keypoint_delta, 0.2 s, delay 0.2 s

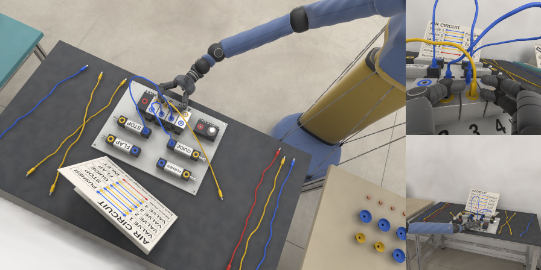R -53 1179 547, -64 11 -76, -77 -9 64, 27, tips 0 -25 159, 15 24 160, -15 24 160. Base. Camera 1251, 10 94 32, 99 -10 0

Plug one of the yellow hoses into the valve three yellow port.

R505495507503501496496500502t500500500i500500500m500501500 B500500500
